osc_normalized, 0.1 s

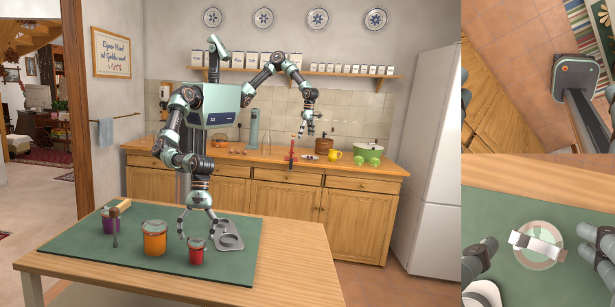R 557 -579 115, 26 -31 -92, -72 -69 3, 77, tips 0 -47 146, 12 45 147, -12 48 148. L 457 376 346, 0 0 -100, 0 -100 0, 126, tips 0 75 145, 12 -74 147, -12 -74 147. Base. Camera 1170 -1165 604, -62 75 -24, 76 65 5

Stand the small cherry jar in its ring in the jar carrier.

[-0.007, 0.003, 0.002, -0.032, -0.057, 0.168, -0.18, 0.000, 0.000, 0.000, 0.000, 0.000, 0.000, 0.000, -0.007, -0.002, 0.000, 0.000, 0.000, 0.000, 0.000, 0.000, -1.00, 0.000, 0.000, 0.000, 0.000, 0.000, 0.000, 0.000, 0.000, 0.000, 0.000, 0.000, 0.000]
